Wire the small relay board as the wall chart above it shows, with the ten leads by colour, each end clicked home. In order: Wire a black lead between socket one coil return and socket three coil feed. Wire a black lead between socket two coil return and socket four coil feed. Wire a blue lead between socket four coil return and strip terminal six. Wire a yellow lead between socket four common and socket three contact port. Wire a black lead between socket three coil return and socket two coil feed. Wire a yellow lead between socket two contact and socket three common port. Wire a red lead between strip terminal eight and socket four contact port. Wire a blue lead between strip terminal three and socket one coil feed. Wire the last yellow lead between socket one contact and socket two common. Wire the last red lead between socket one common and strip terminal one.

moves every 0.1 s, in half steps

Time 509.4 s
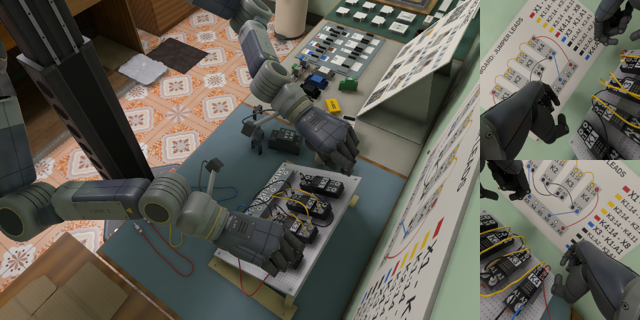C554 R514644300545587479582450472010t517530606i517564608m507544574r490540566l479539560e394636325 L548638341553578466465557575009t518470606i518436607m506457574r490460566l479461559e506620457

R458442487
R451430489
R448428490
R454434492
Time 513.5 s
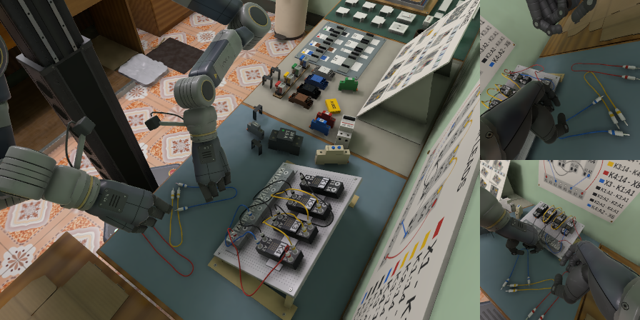C554 R452644330514593533593499464009t517530606i517564608m507544574r490540566l479539560e367647348 L476668352501600500480500598007t518469607i518437608m506456574r490460566l478461560e504622450

L499538502
L499550504
L499552504
L499546502
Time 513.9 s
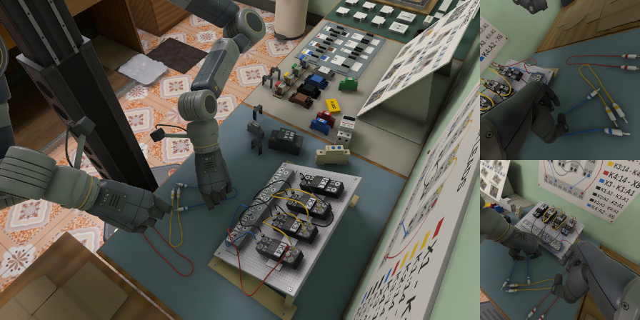C554 R452644330514593533593499464009t517530606i517564608m507544574r490540566l479539560e367647348 L476679353500600500480500598007t518469607i518437608m506456574r490460566l478461560e501626451

L499536502
L499526502e496504501
L499518502
L499514502
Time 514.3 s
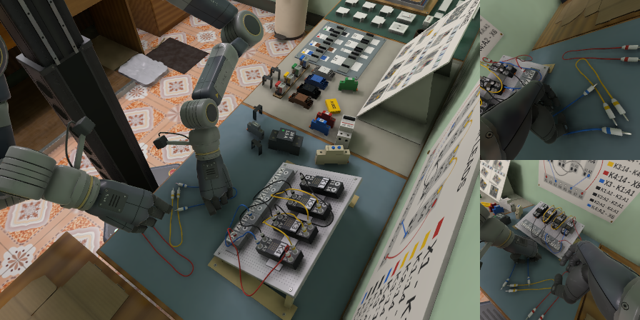C554 R452644330514593533593499464009t517530606i517564608m507544574r490540566l479539560e367647348 L476685353501600500480500598007t518469607i518437608m506456574r490460566l478461560e500628452

L497512501
L499506502
hold
L499502502
Lt500496500i500503501
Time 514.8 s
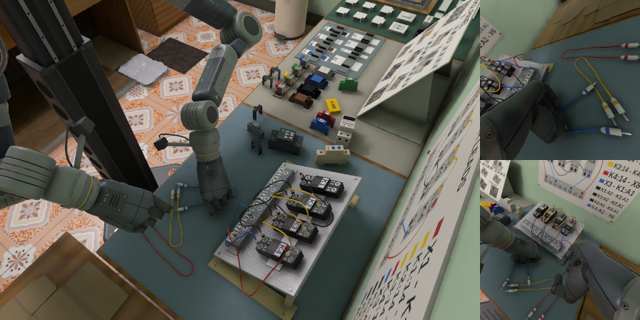C554 R452644330514593533593499464009t517530606i517564608m507544574r490540566l479539560e367647348 L476686353500600500481500598007t518469606i518437607m506456574r490460566l478461560e499628452

Lt500495500i500504501
hold
Li501505500
Lt500499500i501505500
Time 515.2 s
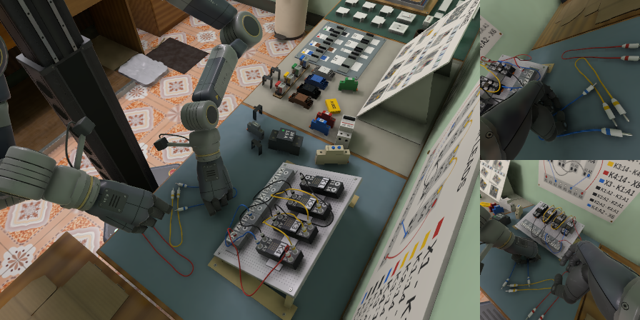C554 R452644330514593533593499464009t517530606i517564608m507544574r490540566l479539560e367647348 L476686352500600500480501598000t518464606i519442607m506456574r490460566l478461560e499628452

Lt500499500
Lt500498500i500504500
Lt500498500i500504500
Lt500497500
